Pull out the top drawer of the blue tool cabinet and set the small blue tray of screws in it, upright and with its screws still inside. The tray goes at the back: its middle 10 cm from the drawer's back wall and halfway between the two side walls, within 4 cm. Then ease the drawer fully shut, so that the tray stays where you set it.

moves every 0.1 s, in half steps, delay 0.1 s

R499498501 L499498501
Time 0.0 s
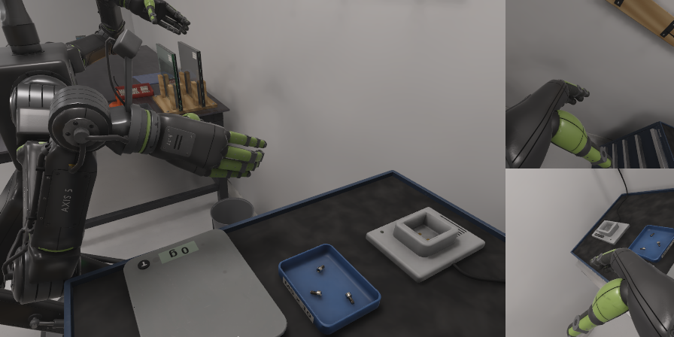C530 R487557372534539586588519456096t515488623i521606624m504606625r487607622l472604602e413601341 L434526514562547437436484425096t515512623i521394624m504394625r487393622l472396602e359548576

R499492501 L499494501
R499480501e500482500 L499482501e500482500
R499464501e499466501 L499464501e499466501
R499452501e500454500 L499452501e500454500
R499446504e504450496 L499446504e504452498
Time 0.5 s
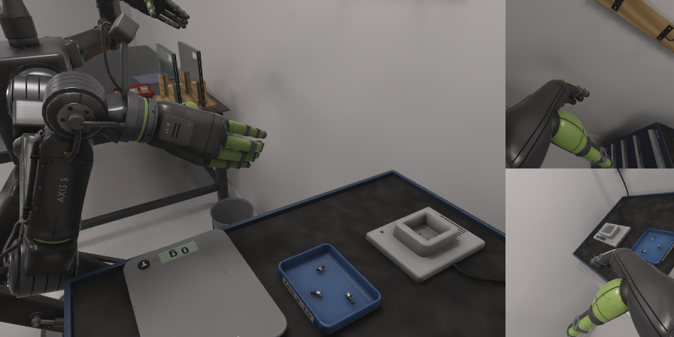C530 R487551372534539586588519457096t515488623i521606624m504606625r487607622l472604602e413597340 L434520513562547437436484425096t515512623i521394624m504394625r487393622l472396602e359544576

R499452504e503454497 L499454504e501456499
R499456501e500460500 L499458501e500460500
R499458501e499462501 L497460500e500460500
R499462501e497464503 L499464501e497462500
R499476501e493474505 L499476501e493472502
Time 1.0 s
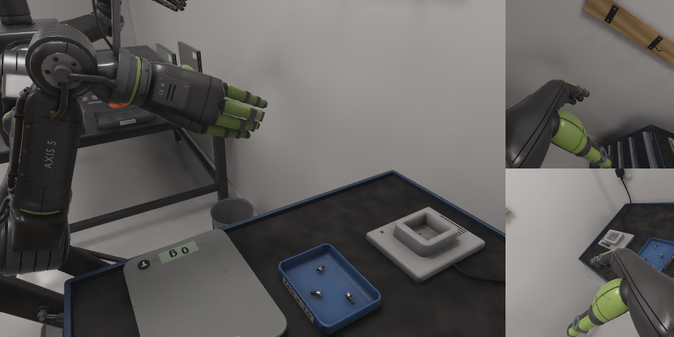C530 R487539372534539586588519456096t515488623i521606624m504606625r487607622l472604602e413584340 L434508513562548437436484425096t515512623i521394624m504394625r487393622l472396602e360532576

hold
R496496502
hold
L496496502
hold
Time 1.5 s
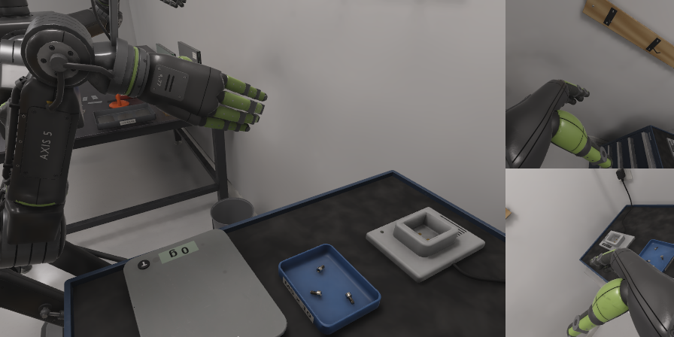C530 R487537372534539586588519456096t515488623i521606624m504606625r487607622l472604602e412581341 L434506513562548437436484425096t515512623i521394624m504394625r487393622l472396602e359528576

R499498501
Ri501500500r500495501
Rm501500500r500472499l501485506
Ri502500500m502500500r501440477l505454502
Rr502441452l507437478
Rr505466447l506453454
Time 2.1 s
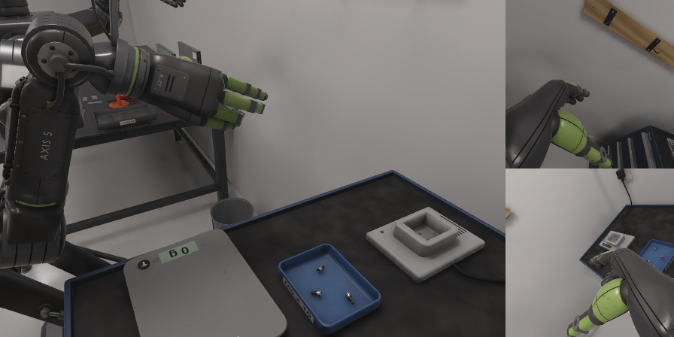C530 R487537372534539586588519457096t515488623i523605624m505606625r485559611l473572609e412581341 L434506514562548437436484425096t515512623i521394624m504394625r487393622l472396602e359528576

Rr503492468l504481457
Rr500500492l500500479
Rr500500498l500501493
R499498504t500509501i501488501m500491500r499500498
R503504514t500512501i501485501m500488500l501500498
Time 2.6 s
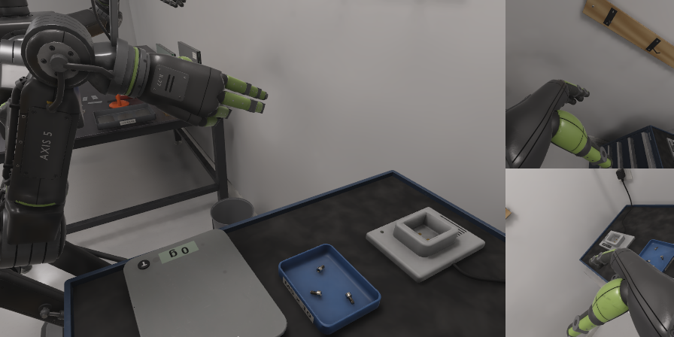C530 R487537372534539586588519457096t515490624i523602625m506604625r490540568l478539560e412581341 L434506514562548437436484425096t515512623i521394624m504394625r487393622l472396602e359528576

R505508518t500513501i500487500m500488500
Rt500512500i500489500m500488500
Rt500513500i500488500m500488500
Rt500512500i500489500m500488500
Rt500510500i500495500m501490500
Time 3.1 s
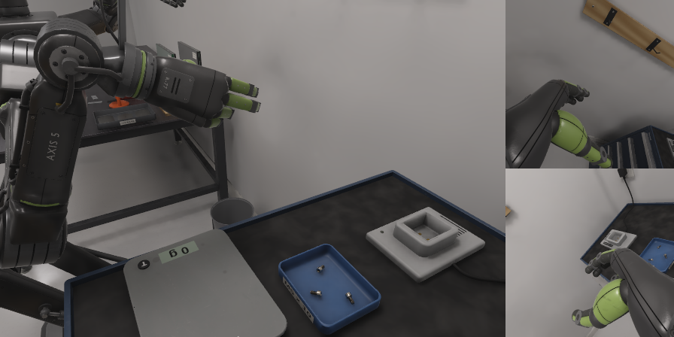C530 R488538374534539586588519456061t515509624i524582625m506586625r490540567l479539560e412582341 L434506514562548437436484425096t515512623i521394624m504394625r487393622l472396602e359528576

Rt500504500i500497500m501495500
Rt500503500m500496500
R497496503t500504499i500496499m500497499r500501499
Rt500501500i500499500m500499500
R496496502
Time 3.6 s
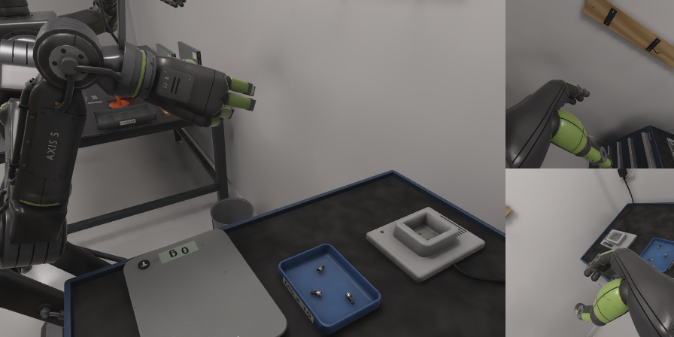C530 R488538375534539586588519456044t515518624i524576625m506577625r490540566l479539560e412582341 L434506514562548437436484425096t515512623i521394624m504394625r487393622l472396602e359528576

hold
hold
hold
R500498503
R500500506499498499500
R500502508497496500500
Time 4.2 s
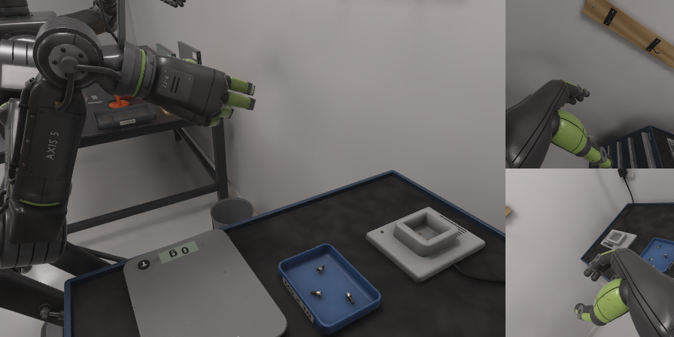C530 R488538375534539586588518457046t515516624i524577625m507577625r490541566l479539560e412582341 L434506514562548437436484425096t515512623i521394624m504394625r487393622l472396602e359528576

R505504513496496499500e507500504
R508508518493494499500e512502508
R509510522493492499500e514504508
R511514526490490499500e514502508
R511516532489488498500e517502508
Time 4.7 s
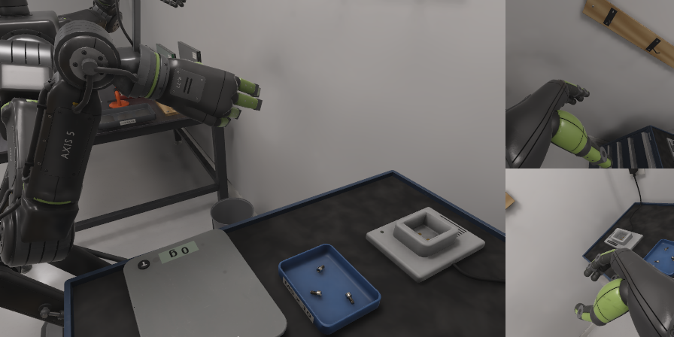C530 R490541379529543585591516461046t515516624i524577625m507577625r490541566l479539560e414582342 L434506514562548437436484425096t515512623i521394624m504394625r487393622l472396602e359528576

R511516535487486499500e519502509
R513518539486484498500e522502512
R516520545483482495500e523502513
R515524549483480495500e523502513
R514526553480478495500e526500513
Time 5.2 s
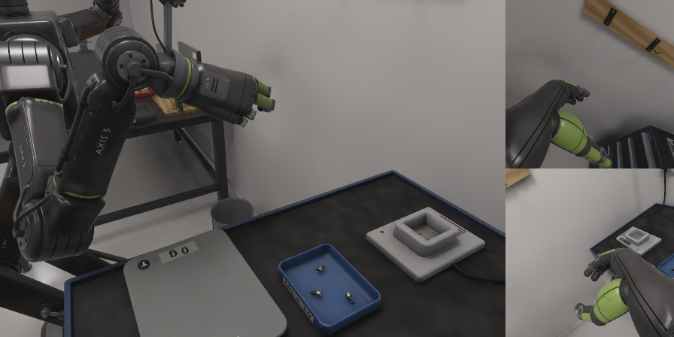C530 R494547390517554582596509474046t515516624i524577625m507577625r490541566l479539560e420583345 L434506514562548437436484425096t515512623i521394624m504394625r487393622l472396602e359528576

R512526558479476494500e529500516
R510526560477474492500e530500517
R510528563474472490500e530498517
R508530565474472490500e532496518
R507530566473470488500e533494520
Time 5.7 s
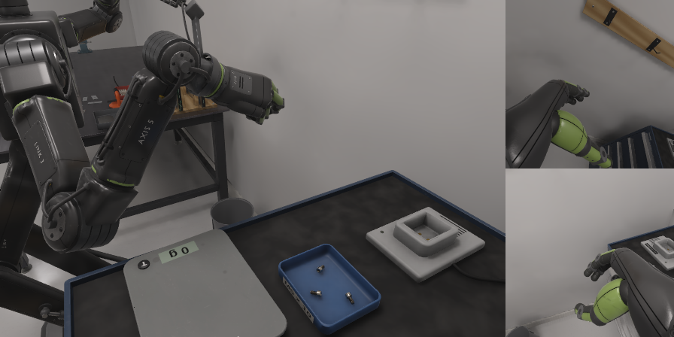C530 R497557407501573569600498501046t515516624i524577625m507577625r490541566l479539560e430582350 L434506514562548437436484425096t515512623i521394624m504394625r487393622l472396602e359528576

R503530568471468487500e535492521
R501532566468466484500e535490521
R497534565467464483500e535490521
R496534564467464483500e535486521
R495534561464464483500e535484521
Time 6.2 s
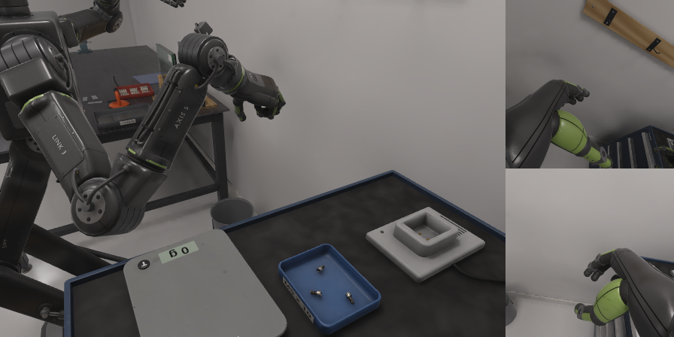C530 R498568425494590542593490536046t515516624i524577625m507577625r490541566l479539560e440579356 L434506514562548437436484425096t515512623i521394624m504394625r487393622l472396602e359528576

R494536557464462483500
R494538554464460480500
R494538548462460479500e532480518
R490538543462460479500e530476517
R492536536461460480500e529474516
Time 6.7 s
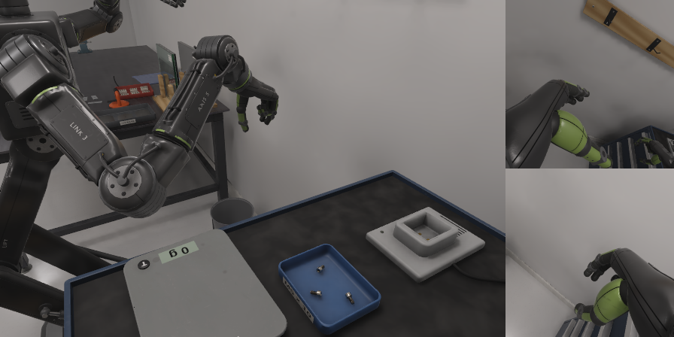C530 R497578437501600509573493568046t515516624i524577625m507577625r490541566l479539560e447575361 L434506514562548437436484425096t515512623i521394624m504394625r487393622l472396602e359528576

R494538530459458479500e529472519
R497538524458458478500e526472516
R498536517458460478500e525472515
R499534510458460481500e523470513
R502534504457460482500e522470515
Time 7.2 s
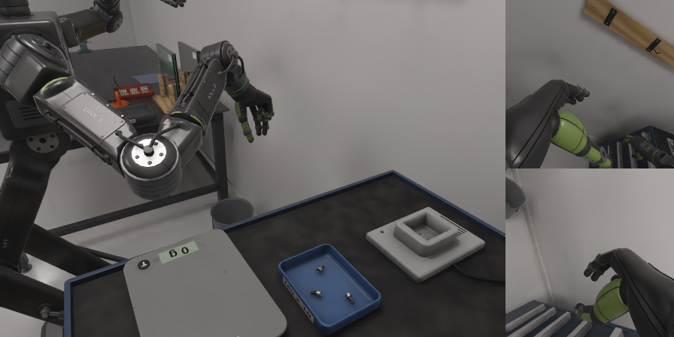C530 R498590442526592472539517591046t515516624i524577625m507577625r490541566l479539560e456565366 L434506514562548437436484425096t515512623i521394624m504394625r487393622l472396602e359528576

R506532497458462481500e519468512
R508532491457462482500e517470508
R509528487455464483500e517468508
R511524483457466485500e514470508
R513520477458466486500e512470505
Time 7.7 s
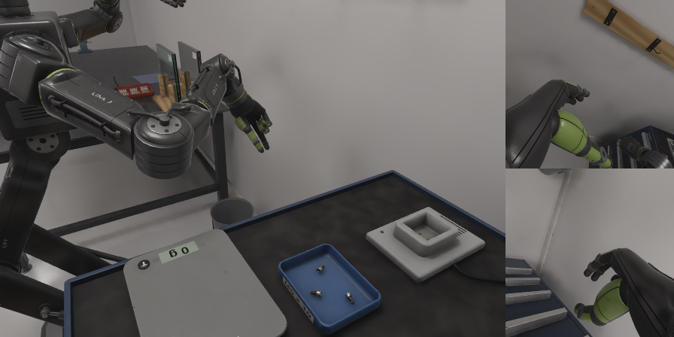C530 R502597439555569452512550586046t515516624i524577625m507577625r490541566l479539560e461557369 L434506514562547437436484425096t515512623i521394624m504394625r487393622l472396602e359528576

R514520473458468486500e510470504
R516516471457470488500e512466505
R516512468460472490500e509470502
R517510467461474492500e506474500
R518508465461476492500e506472500
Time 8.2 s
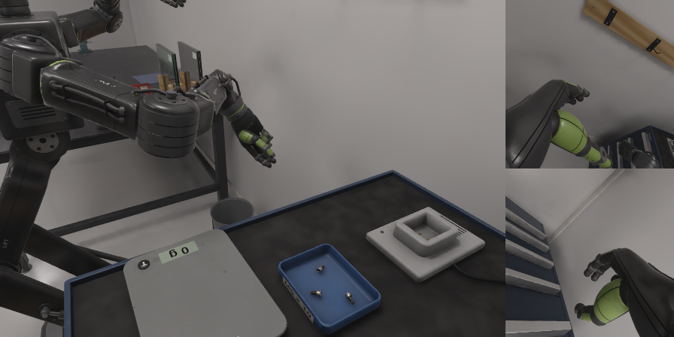C530 R507601431574544449499577564046t515516624i524577625m507577625r490541566l479539560e463550369 L434506514562547437436484425096t515512623i521394624m504394625r487393622l472396602e359528576

R517506464463478493500e504474498
R516504465466480493500e504476501
R516500465467482494500e503480500
R514500467470484497500e501480496
R513500468472486498500e501482499
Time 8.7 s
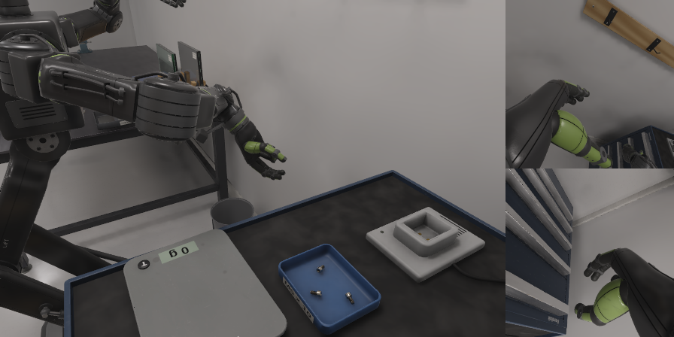C530 R513602422586522454494594534046t515516624i524577625m507577625r490541566l479539560e464543369 L434506514562547437436484425096t515512623i521394624m504394625r487393622l472396602e359528576

R511498470474486498500e501482501
R510496471477488498500e500484497
R509496476480490498500e501484501
R506496479483492498500e501486501
R505496483484494499500
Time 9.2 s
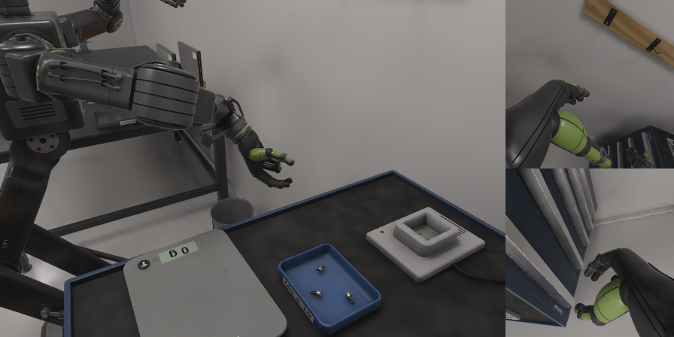C530 R517601415591511460493599512046t515516624i524577625m507577625r490541566l479539560e464538368 L434506514562547437436484425096t515512623i521394624m504394625r487393622l472396602e359528576

R502498486489496500500
R502496489493496499500
R501496493496498499500
R500498497497500500500
R499498499
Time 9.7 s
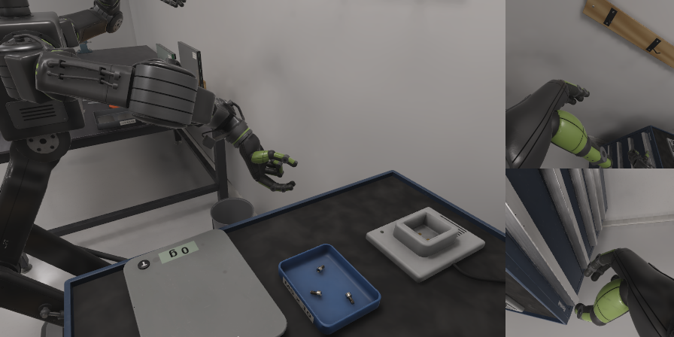C530 R518601412593507463493600503046t515516624i524577625m507577625r490541566l479539560e463537368 L434506514562547437436484425096t515512623i521394624m504394625r487393622l472396602e359528576

hold
hold
R504500496
R514506491t500501500i500499500m500499500e500498500
R528514482e500500500
R540518477e500502500
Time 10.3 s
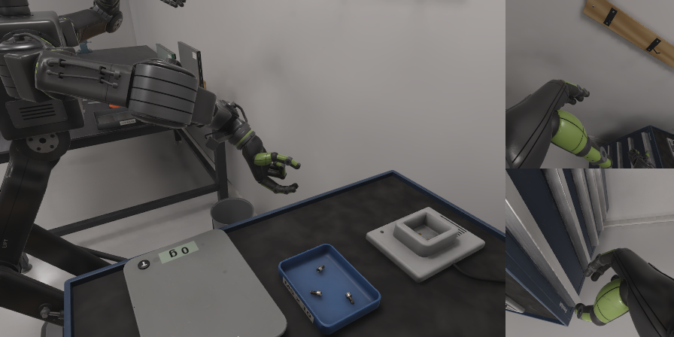C530 R521602410592507462493600503045t515517624i524576625m507577625r490541566l479539560e463537368 L434506514562547437436484425096t515512623i521394624m504394625r487393622l472396602e359528576

R544522473t500505500i500497500m500497500l500500499
R547520473t500501500i500499500m500499500l500499500
R546520471t500507499i500496499m500496499r500500499l500500499
R540514474t500501500i500499500m500499500r500499500l500500501
R532506477500498500500t500504500i500498500m500498500l501500500
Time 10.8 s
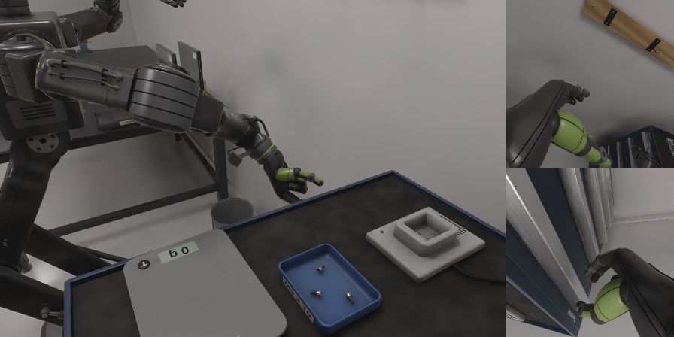C530 R534608402592507462493600503037t515522624i524573625m506573625r490540565l478539559e463539368 L434506514562548437436484425096t515512623i521394624m504394625r487393622l472396602e359528576

R525500479t500499500i500501500m500501500r500500501
R520498481t500504500i500498500m500498500r500500499l500500499
R518498484t500504500i500496500m500495500r500501500l500501500
R514496488l500500501
R508496494t500504500i500496500m500495500r500500501l500500501
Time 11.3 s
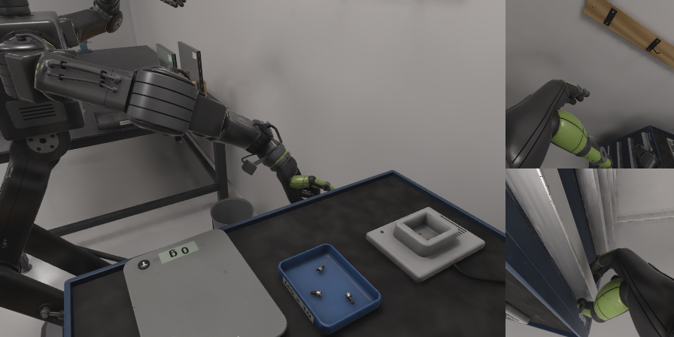C530 R540609398593507463493600503031t515525624i524570625m506570625r490540566l479539559e463540367 L434506514562548437436484425096t515512623i521394624m504394625r487393622l472396602e359528576

Rt500503500i500496500m500495500
Rt500503500i500496500m500495500
R497498500t500503500i500496500m500495500
Rt500504500i500496500m500495500
Ri500496500m500495500
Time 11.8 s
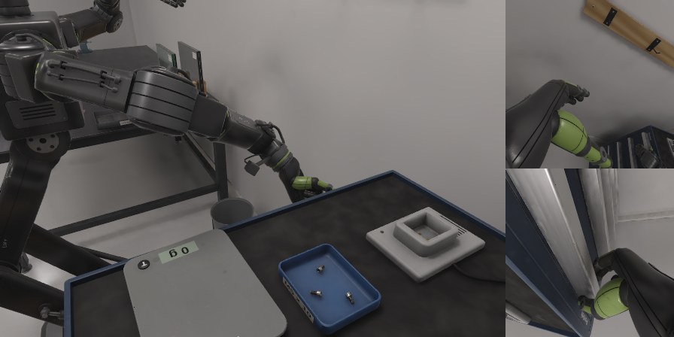C530 R541609397593507463493600503018t515530624i524564625m506562625r490540566l478539560e463540367 L434506514562548437436484425096t515512623i521394624m504394625r487393622l472396602e359528576

Rt500504500i500496500m500495500
R496496502t500504500i500496500m500495500
R496496504t500499500i500495500
R495498509t500501499i500499500m500499499
R491498513t501511497i499496499m499494497r500500498l501500498
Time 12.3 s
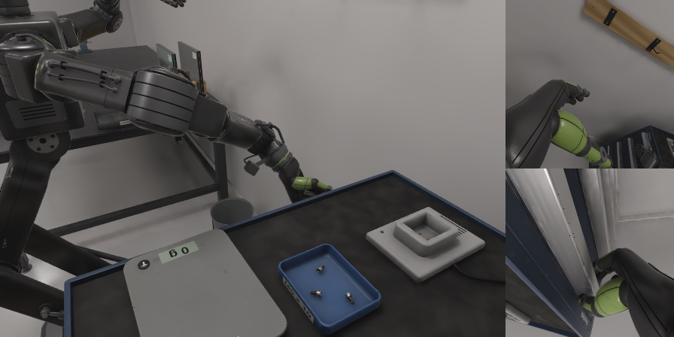C530 R541609397593507463493600503013t515531625i524558625m507558626r490540566l478539560e463540367 L434506514562548437436484425096t515512623i521394624m504394625r487393622l472396602e359528576

R487496520t502523492i498492497m499490495r500500497l501500497
R480496533t503529488i498488495m499485492r500500497
R471498552t502527489i498489495r500500497l501500497
R461498572t502528488i498489495m498485492r500500497e516500536
R449496591i498490496r500500497l501500498e520496549
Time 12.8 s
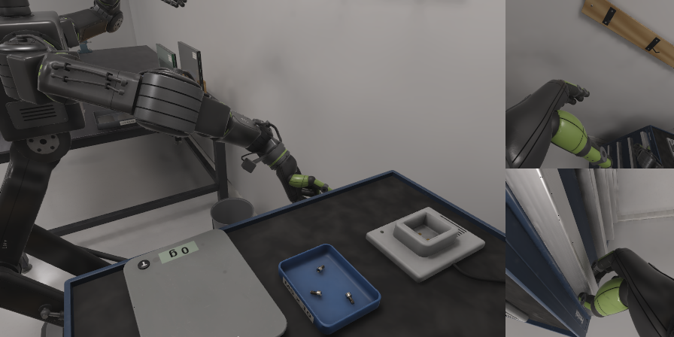C530 R539609401592506462494600502008t516534624i524555624m509557625r490540563l479539556e464540369 L435506513561548437436484425096t515512623i521394624m504394625r487393622l472396602e359528576

R447498596r500500497l500500498e521502554
R452500594t504526489m498487494l500500498
R453500590r500501497l500500498 L503498494
R451500591 L503498494
R450500595l500501498
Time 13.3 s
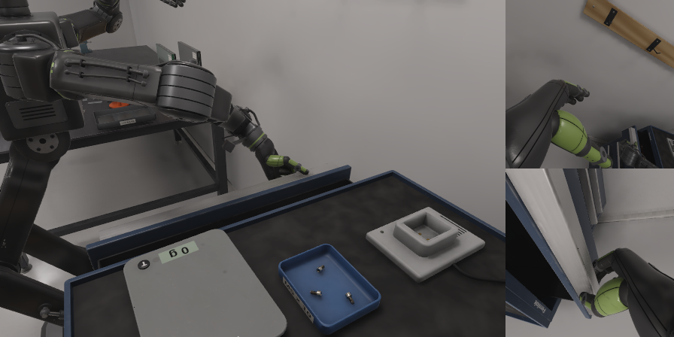C530 R525609427593505462495600502006t515535624i524555623m508556625r490540558l479539553e470542387 L434506514562548437436484425096t515512623i521394624m504394625r487393622l472396602e359528576

R447498598
R446498600m498488494r500501499
R446500600e502508583
R447500598l500501499
R449500597r499501499 L497498500
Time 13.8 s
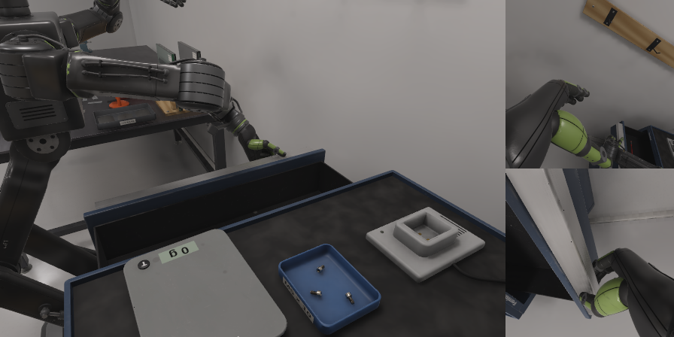C530 R514609449593505463495600501005t515535624i524555623m508556625r490541557l479540552e471545403 L434506514562548437436484425096t515512623i521394624m504394625r487393622l472396602e359528576

R450500595 L499498499
R453500590
R457500582
R463500569
R471500555t503520493i498492498m498491496r500501500
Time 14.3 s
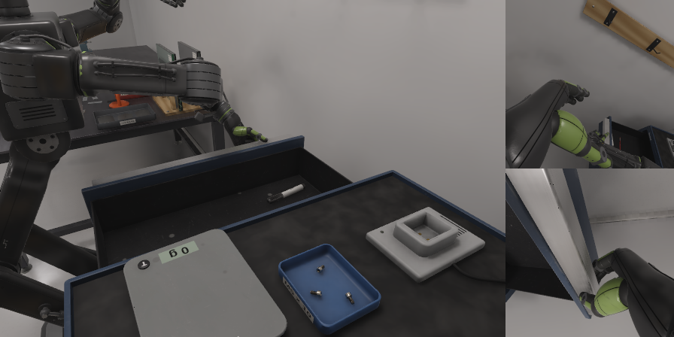C530 R502609472593505463495600501005t516535624i524555623m508556625r490542556l478541551e467549424 L434506514562547437436484425096t515512623i521394624m504394625r487393622l472396602e359528576

R480500536t501507498i499497499m499497499
R487500523t500499500i500501500m500501500r500499500
R495500512t500497500i500503500m501503500r500499500
R497498506t500496500i501505500m501504499
Rt500484500i500518501m501519499r500500503l500500503
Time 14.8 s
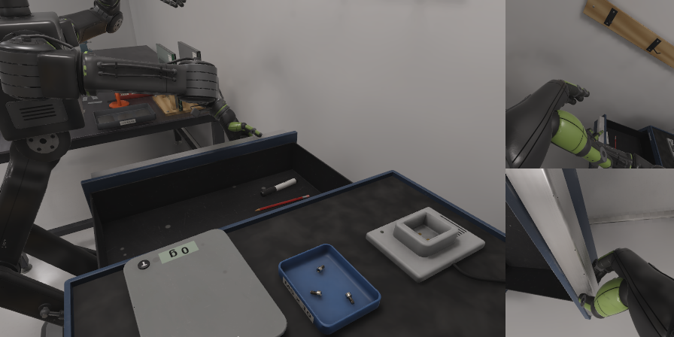C530 R498609479593506463494600502012t516532624i524558624m508559626r490542556l478541551e464550432 L434506514562547437436484425096t515512623i521394624m504394625r487393622l472396602e359528576

Rt500478499i500522501m499522498r500499504l500499503
Rt500484500i500517501m498524498r500499507l501498506
Rt499493500m498509500l500499504
R500498494i500502500m499500501r500500504l500500503
R500498492t500501500r500500502l500500502
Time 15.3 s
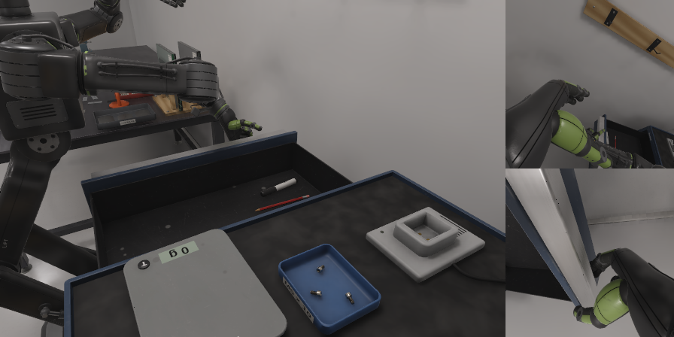C530 R498609479593507463494600503055t515512624i524580625m507584624r490541563l478539557e464550432 L434506514562547437436484425096t515512623i521394624m504394625r487393622l472396602e359528576

R501498493r500500502
Rl501500502
hold
Rl501500501
R497498497i500501500
R493498502
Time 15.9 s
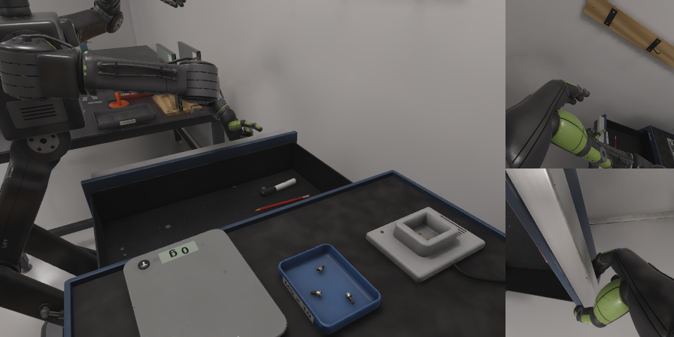C530 R498609478593507463494600503053t515513624i524580625m507581625r490541566l479539559e464550431 L434506514562547437436484425096t515512623i521394624m504394625r487393622l472396602e359528576

R489498509t500498500i500502500m500502500
R482494516
R475486521503502500500
R474470522507506498500e491484524
R480450519511510497500t500501500i500499500m500499500
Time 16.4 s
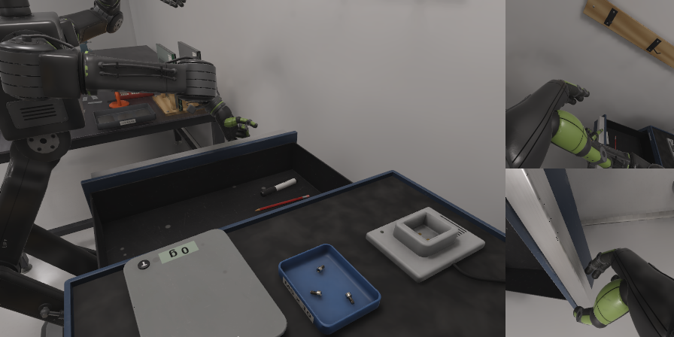C530 R494607483592507462494600504056t515511624i524582625m507582625r490541566l479539559e463550434 L434506514562547437436484425096t515512623i521394624m504394625r487393622l472396602e359528576

R488428510515512495500
R494418500518516495500
R511416485517518494500t500509500i499496500m500497500r500500499l500500499
R524426471515520495500t500505500i500495500m500496500r500499500l500499500
R539446454514520497500t500505500i500495500m500496500
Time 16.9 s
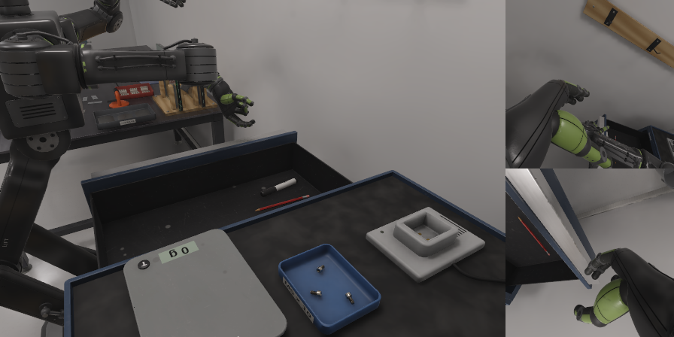C530 R493587483587510451500598519049t515516624i524579625m507580625r490541565l479539559e464541434 L434506514562547437436484425096t515512623i521394624m504394625r487393622l472396602e359528576

R549466441511520497500t500503500i500495500m500496500r500500501l500500501
R559484430507520498500i500496500m500496500
R563494422507520498500t500503500i500496500m500496500
R562496421508522497500t500503500i500496500m500496500e513494441
R556496418511524497500t500503500m500496500e512490443
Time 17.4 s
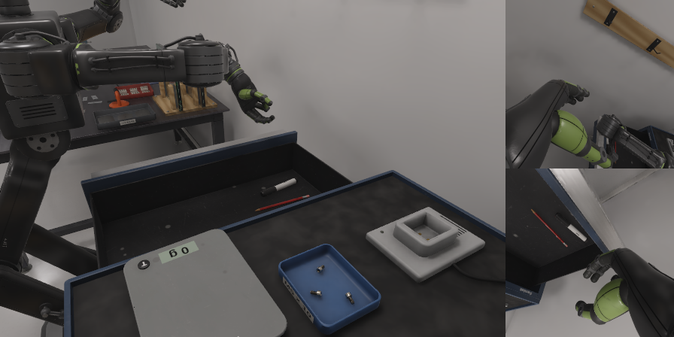C530 R508581465576513436506596528038t515520624i524572625m507574625r490540566l479539560e469537420 L434506514562547437436484425096t515512623i521394624m504394625r487393622l472396602e359528576

R550494419515524495500t500499500i500501500m500501500
R543492418518526492500t500508499i500497500m500497500r500500499l500500499
R540490418522526491500t499500500i500501500m500500501l501500500
R538492418522528491500t501510498i499495499m499495499r500500498l500500499
R533492417522528491500t500498500i500501500m499500500r500500501l501500500
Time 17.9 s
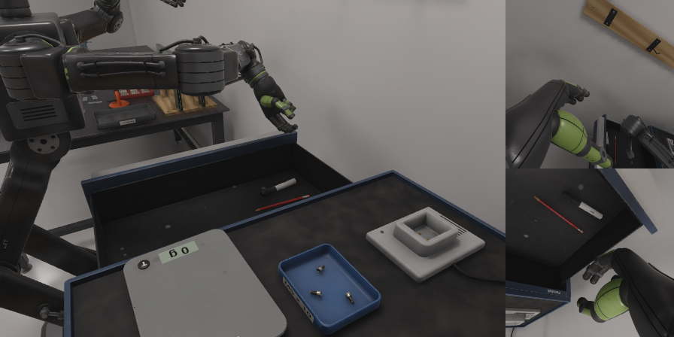C530 R522580440557523421522588541030t515526624i524570625m506570625r490540565l479539559e471536398 L434506514562547437436484425096t515512623i521394624m504394625r487393622l472396602e359528576

R529490415522526488500t501508499i500496500m500496499r500500499l500500499
R527488411523524486500t500497501i500502501m500501501r500500501l500500501
R523488410523524486500t500506499i500497499m500497499r500500499l500500499e484494426
R519488409525524488500t499495501i500502500m500501501r500500501l500500501
R517488407525524488500
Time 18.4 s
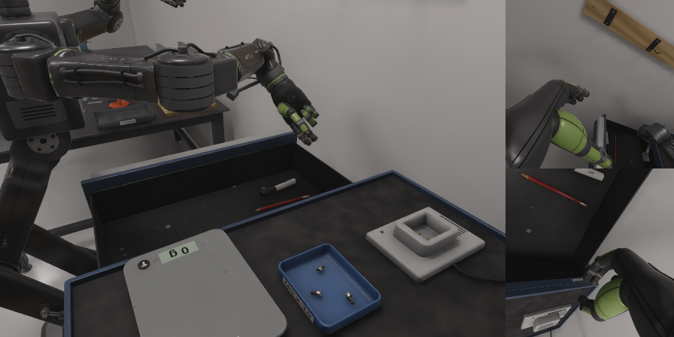C530 R528578418542534416541576551023t516530623i523567625m506568624r490540565l479539559e469536382 L434506514562547437436484425096t515512623i521394624m504394625r487393622l472396602e359528576

R513490406523522486500i500502501
R511488402525522485500
R507488401525520485500
R504488401525520485500
R500490400526520483500
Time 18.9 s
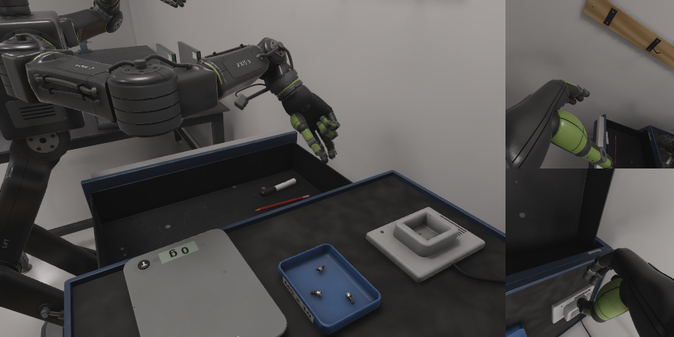C530 R532577392530549419561556556030t515525624i524569625m506569626r490540566l478539560e459536360 L434506514562547437436484425096t515512623i521394624m504394625r487393622l472396602e359528576

R497490400529520483500
R494492400528518485500
R492492400526518483500
R489494403528516482500
R486496403529516483500
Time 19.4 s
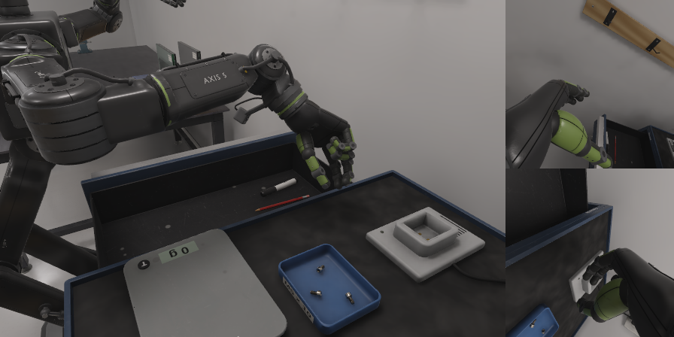C530 R531576364525566429578530555030t515525624i524569625m506569626r490540566l478539560e443536341 L434506514562548437436484425096t515512623i521394624m504394625r487393622l472396602e359528576

R483496406528514485500
R482498410526514483500
R484498423523512486500
R486498438518510489500e458502481
R491498459512506492500
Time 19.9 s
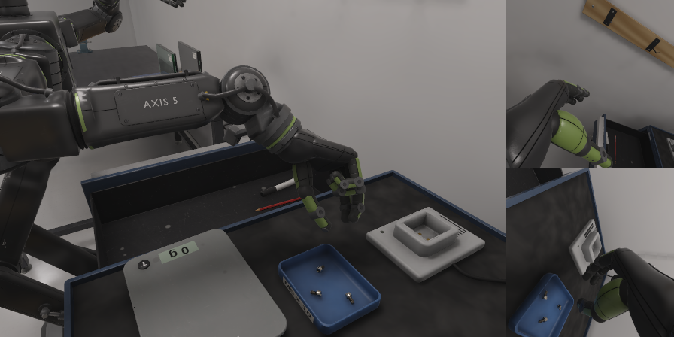C530 R528576341527578444587505549030t515525624i524569625m506569626r490540566l478539560e424533330 L434506514562548437436484425096t515512623i521394624m504394625r487393622l472396602e359528576

R495498476507504495500
R497496489503502497500
hold
hold
hold
hold
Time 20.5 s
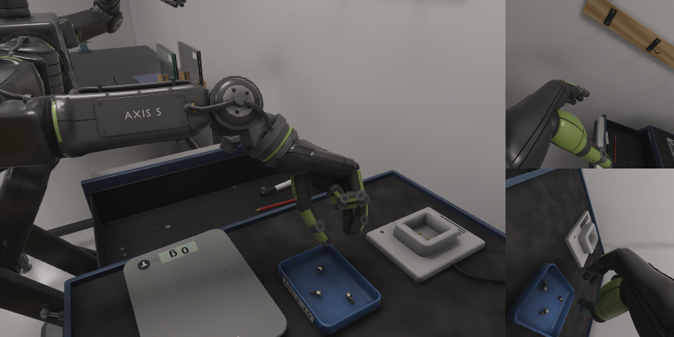C530 R527577336528580447588500547030t515525624i524569625m506569626r490540566l478539560e420534328 L434506514562548437436484425096t515512623i521394624m504394625r487393622l472396602e359528576

R497496503
R495496506
R496496507
hold
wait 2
R501506501
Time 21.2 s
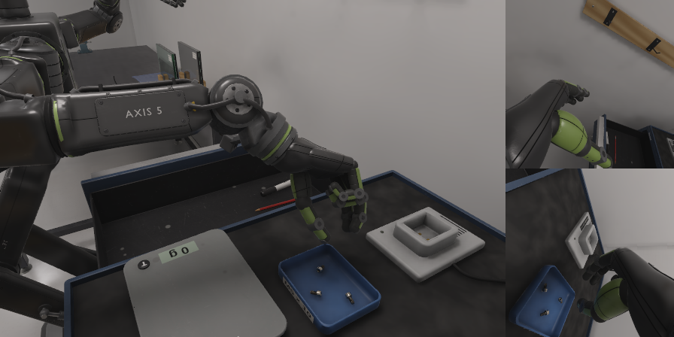C530 R527577337528580447588500547030t515525624i524569625m506569626r490540566l478539560e420534328 L434506514562548437436484425096t515512623i521394624m504394625r487393622l472396602e359529576

R507516501t500502500i500499500m500499500
R516530501t500501500
R521540501
R520544499500502500500t501505499i500497499m500497499r500500499l500500499
R514542497t500503500i500496500m500496500r500500499
